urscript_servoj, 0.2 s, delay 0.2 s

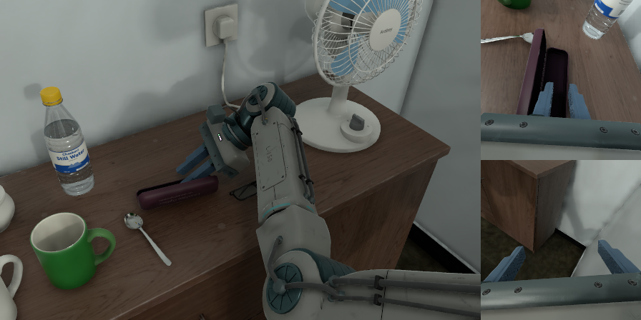R joints 38 13 72 67 -86 96, 744 -191 100, 32 80 -50, 93 -19 30, 110. L joints 26 43 66 -12 -100 -75, 502 775 38, -30 69 -65, 81 54 21, 23. Torso joints 707. Camera -75 548 592, 75 16 -64, 22 -98 1
servoj([0.6551, 0.2238, 1.2590, 1.1650, -1.4924, 1.6672]) # right
rq_move(0) # right
servoj([0.4513, 0.7479, 1.1596, -0.2019, -1.7535, -1.3108]) # left
rq_move(203) # left
set_torso([0.707])

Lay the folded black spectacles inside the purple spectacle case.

servoj([0.6554, 0.2238, 1.2578, 1.1650, -1.4922, 1.6664]) # right
servoj([0.4689, 0.6208, 1.3245, -0.3210, -1.8839, -1.5203]) # left
